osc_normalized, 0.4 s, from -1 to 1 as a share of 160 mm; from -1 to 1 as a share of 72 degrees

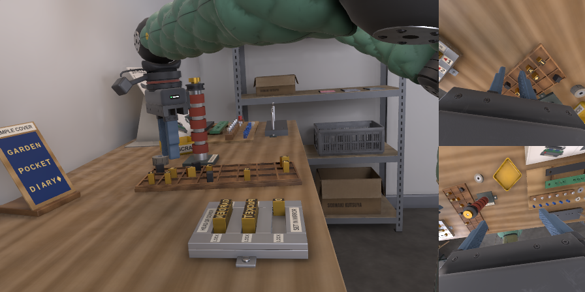R 766 -232 329, 0 0 -100, 0 -100 0, 110. L 784 166 87, 0 0 -100, 53 -85 0, 29. Camera 610 861 234, 11 -97 -20, -99 -10 -7

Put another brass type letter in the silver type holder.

[0.001, -0.005, -0.001, 0.000, 0.000, 0.000, -1.00, 0.347, -0.284, -0.094, 0.001, 0.003, -0.251, 0.48]
